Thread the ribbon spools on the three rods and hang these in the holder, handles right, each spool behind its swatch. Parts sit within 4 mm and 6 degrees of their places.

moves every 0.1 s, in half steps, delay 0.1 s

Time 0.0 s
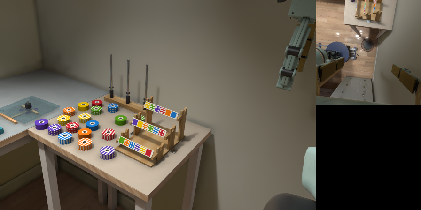C526 R595558419500600500556500583176e561399334

hold
R498500499
R497500497 B500498500
R496500494 B500496500
R496500490 B500494500
R491500486 B500492500
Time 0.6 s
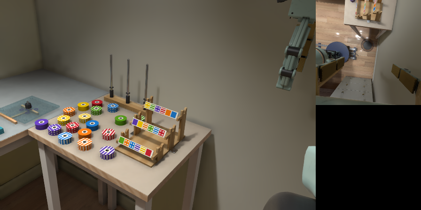C526 R595558419500600500556500583176e562399334

R490500483 B500490500
R488500482 B500489500
R487500480 B500488500
R485500477 B501486500
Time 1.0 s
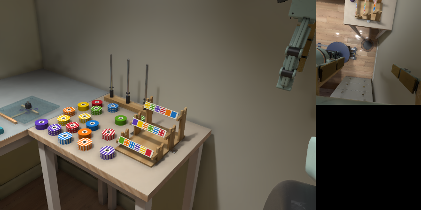C526 R595558419500600500556500583176e562397335

R485500477 B501485500
R484500476 B500485500
R485500473 B500485500
R482500476 B500484500
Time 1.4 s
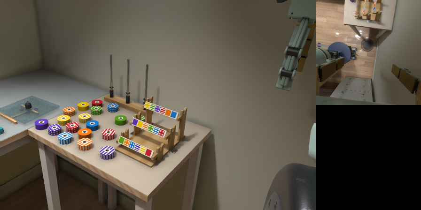C526 R595558419500600500556499583176e564395336

R482500476 B500484500
R484498474 B500484500
R483500474 B500485500
R485500477 B501486500
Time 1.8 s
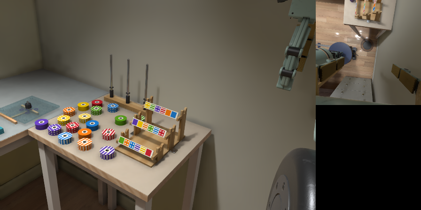C526 R595558419500600501556499583176e565393337

R485500479 B501487500
R487500480 B500488500
R490500481 B500489500
R489500485 B500490500
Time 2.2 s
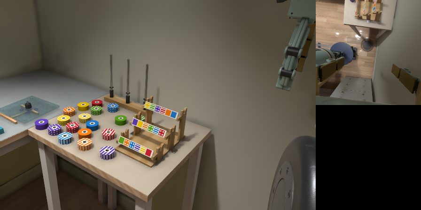C526 R595558419500600500556499583176e566392339

R492500488 B500492500
R495498491 B500494500
R495498496
R499500497 B500499500
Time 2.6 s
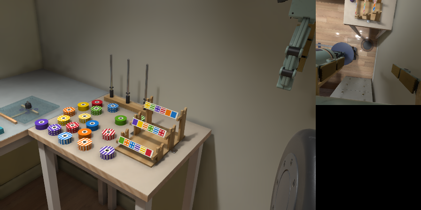C526 R595558420500600500556500583176e567391340

hold
hold
hold
hold
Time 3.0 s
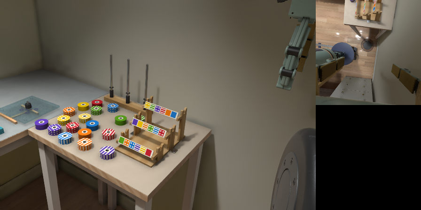C526 R595558419500600500556500583176e567391340

R490502504500502500460
R474506511500502500460
R450512523500504500460
R431516533500508500500
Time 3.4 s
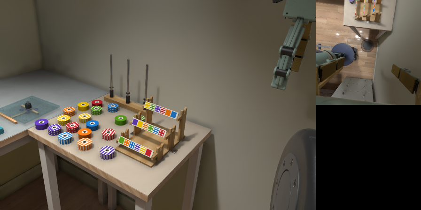C526 R591559421500600500557500582176e567391341

R415518539500508500500
R408520543501508503500
R402522545502510505460
R403522543502510505460
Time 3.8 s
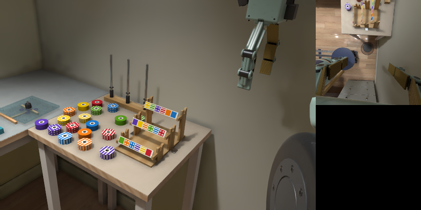C526 R572563430502600499563499578149e560393348

R403522543502510505460
R405520544502510505460
R405522544502510505460
R402522545502510505462
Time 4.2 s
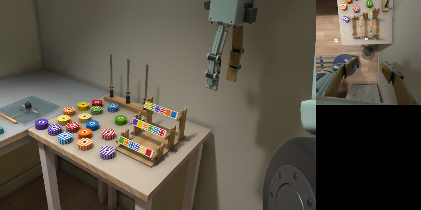C526 R552568440502600499569499573091e552397358

R402522545502510505500
R404522546503510503500
R405522544503510503500
R403522543502510505500
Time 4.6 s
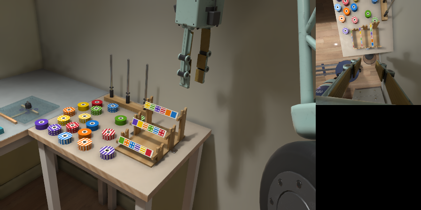C526 R531572450502600499574499567061e541402368

R405522544502510505500
R405522544502510505500
R404522546502510505500
R404522546503510503500
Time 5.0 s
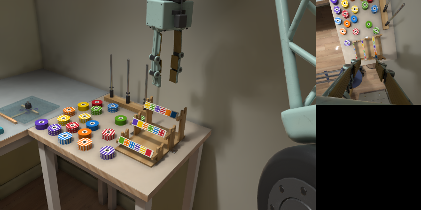C526 R510577459502600499579499561061e530409377

R405528544503510503500
R406532542503510503500
R409538544502510505500
R412544542502510505500
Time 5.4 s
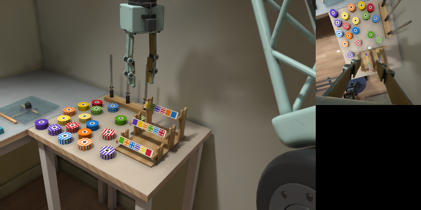C526 R489583469502600499584499554061e518418386

R415552541503510503500
R417558540503510503500
R421562537503510503500
R425568537503510503500
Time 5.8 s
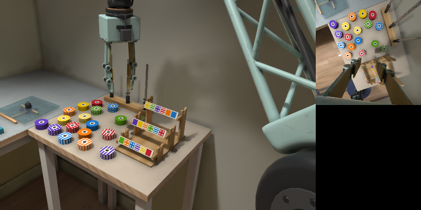C526 R470595477502600499588499548061e506430396

R428574534505510504500
R433576534505510504500
R441572530503510503500
R448566529503508503500
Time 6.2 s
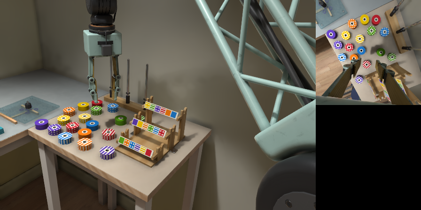C526 R455610484502600499591499541061e494445406

R462548519505506504500
R477528510505504504500
R491512507
hold
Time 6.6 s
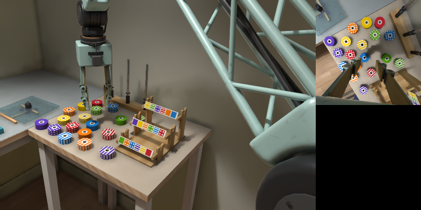C526 R447619488501600500593499537061e487455411

hold
hold
R496506499500502500500
R491512496500506500500
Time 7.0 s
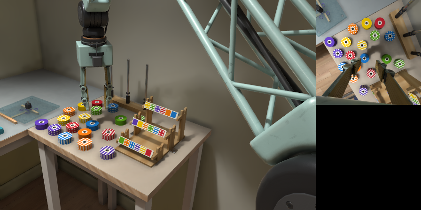C526 R447620488500600500593500537061e488455411

R483528493500510500500
R480540492500514500500
R481550493500518500500
R488548493500516500500
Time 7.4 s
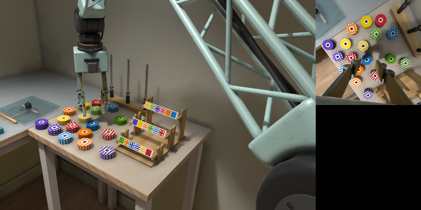C526 R444626487501600500596499528061e485459412

R494536498501512503500
R498524499501508503500
hold
hold
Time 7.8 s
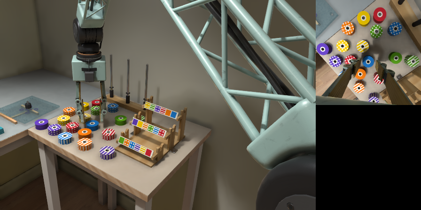C526 R443633486500600500598500520061e482464414

R500500500
hold
hold
R500506500
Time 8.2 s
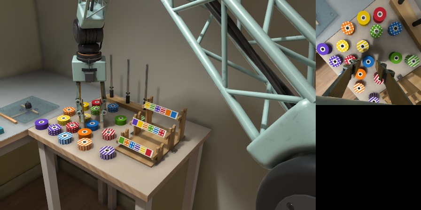C526 R443633486500600500598500520061e483464414

R499514502
R499524502
R500528500
R501526498
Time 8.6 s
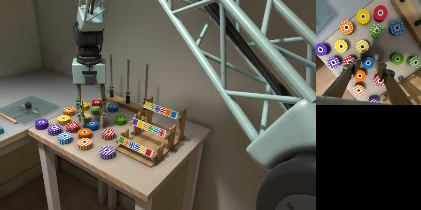C526 R443637486500600500598500520061e482466415

R501518498
hold
hold
hold
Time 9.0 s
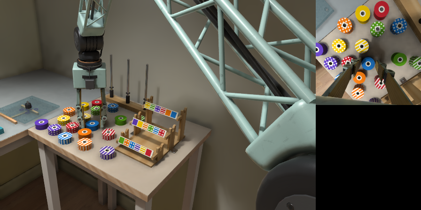C526 R443640486500600500598500520061e481468417

R499500502500500500487
hold
hold
hold
hold
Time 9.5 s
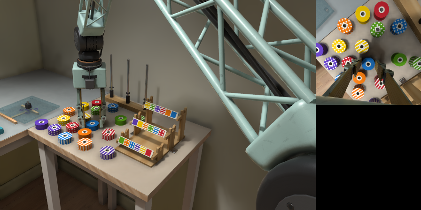C526 R443640486500600500598500520051e481469417

R500500500500500500495
R500500500500500500495
hold
hold
R500488500
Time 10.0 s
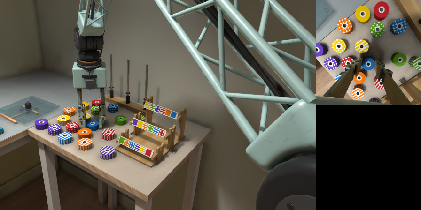C526 R443640486500600500598500520050e481468417

R499474497
R499462497
R498460495500502500500
R499446491498506499500
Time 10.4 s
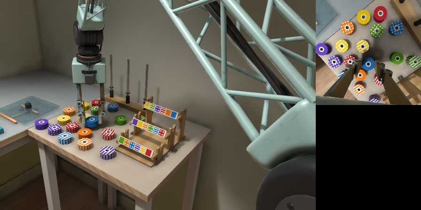C526 R442634486499600501598500520050e482465415

R503428493498508499500
R522414504498510499500
R541412521498512499500
R557416536498512499500
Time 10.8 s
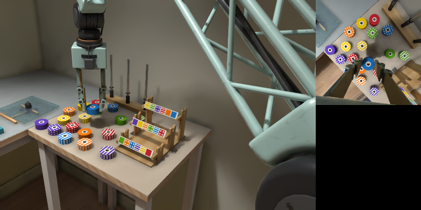C526 R445618486500600501599500513050e486455409

R564422545498512499500
R567426548498512499500
R568426546499512497500
R566424546499512497500
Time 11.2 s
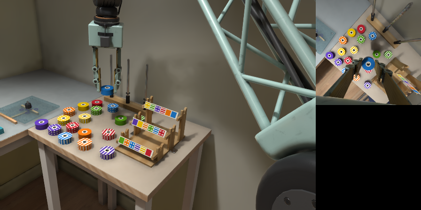C526 R459601495499600500600501504050e497446409

R566424546499512497500
R568428546501510498500
R569432549501510498500
R574442557501512498500
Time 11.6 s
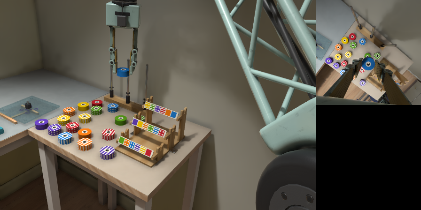C526 R474584505499600500600501495050e508441409

R575460565501512498500
R572482568501512498500
R565496565501510498500
R545504548501508498500
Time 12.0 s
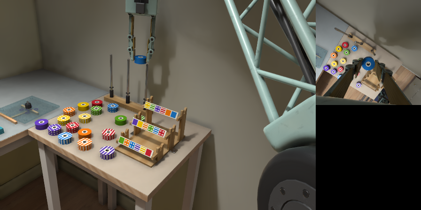C526 R490576519499600499599501486050e517444414

R529506529
R512504513
hold
hold
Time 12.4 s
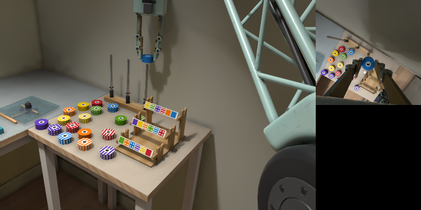C526 R495577524500600499599500484050e521448418

hold
R500508500
R500516500
R500524500
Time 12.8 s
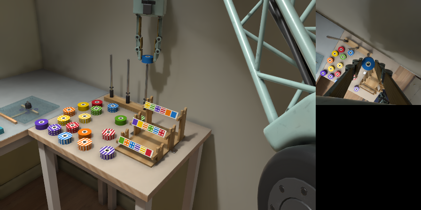C526 R495578524500600500599500484050e520448418

R500526500
R500530500
R500536500
R500552500
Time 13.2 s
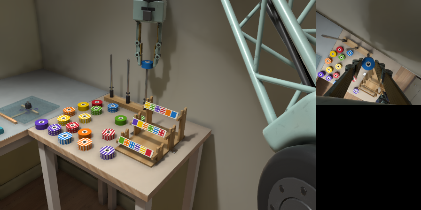C526 R495584524500600499599500484050e520451420

R500570500502500501500
R500584500
R500586500
R500586500
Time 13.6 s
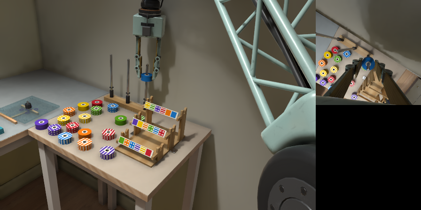C526 R495600524500600499599500484050e519457424

R500584500
R500572500
R500556500
R501536498
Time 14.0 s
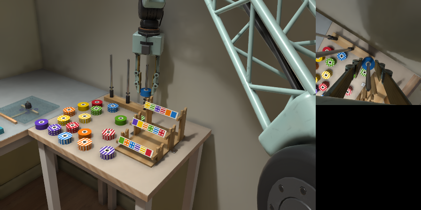C526 R495617524500600499599500484050e518466429

R500522500
R500508500
hold
hold
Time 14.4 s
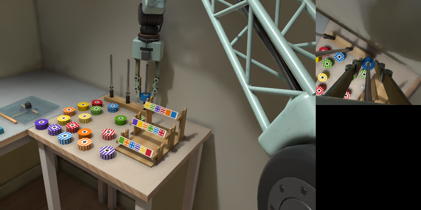C526 R495621524500600500599500484050e518468431

hold
R500500500500500500514
hold
hold
hold
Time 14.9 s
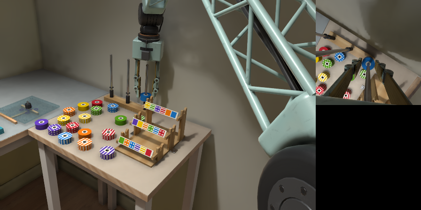C526 R495621524500600500599500484061e518468431

hold
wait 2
R497500490
R495500474
R491500451
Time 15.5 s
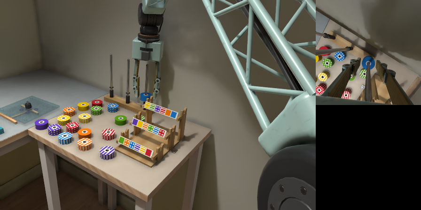C526 R495621523500600500599500484065e518468430

R487500437501502498496
R476500441503504499500
R462500459505506498500
R445502491506508496500
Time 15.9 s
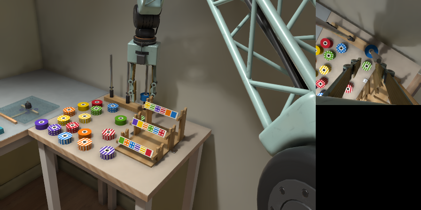C526 R491622511500600503598500482061e515459424

R427504521506508496500
R415506535506508496500
R410506542510508497500
R408506543512510498500
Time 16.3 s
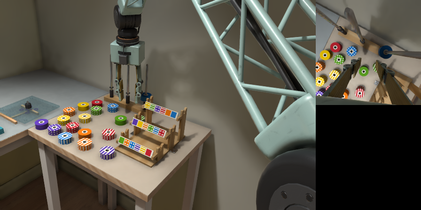C526 R475622515504600508597498475061e505462423

R407506545512510498500
R408506543512508498500
R409504544513508499500
R409508544513508499500
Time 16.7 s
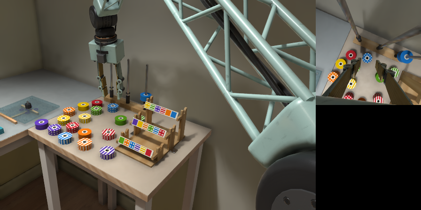C526 R455623525507599514595498468061e491472424

R415514541513508499500
R435530534513508501500
R457542522513506501500
R480540513511504500500
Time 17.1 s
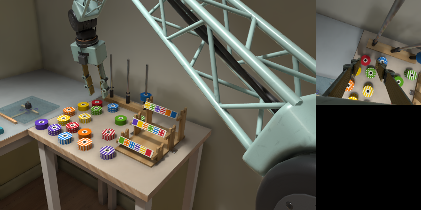C526 R438628532510598520592498462061e480486425

R492530503
R499514502
R500504500504500501500
hold
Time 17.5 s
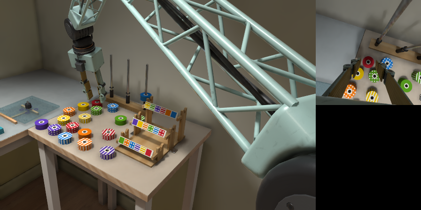C526 R436633534511597523592499460061e477491425

R500500500
hold
hold
hold
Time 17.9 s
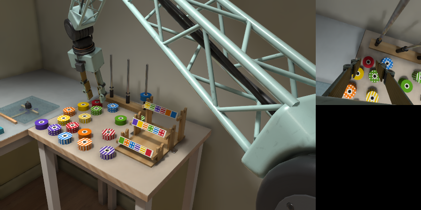C526 R436633534510596524592500460061e477490425

R502500501
hold
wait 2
R500508500
R500514500
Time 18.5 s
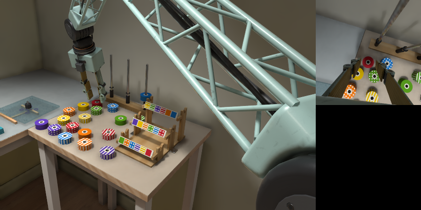C526 R437633534510596524592500460061e477490425

R500524500
R500526500
R500524500
R500518500
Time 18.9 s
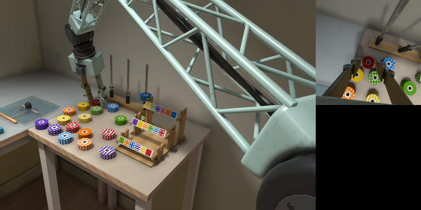C526 R437638534510597524592500460061e476493426

hold
R497504501
hold
R500500500500500500487
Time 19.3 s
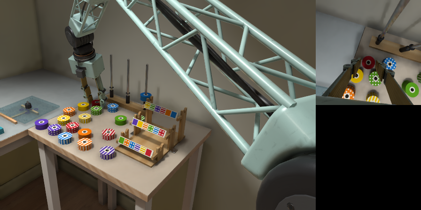C526 R437640534510596524592500460061e476495426

hold
hold
hold
hold
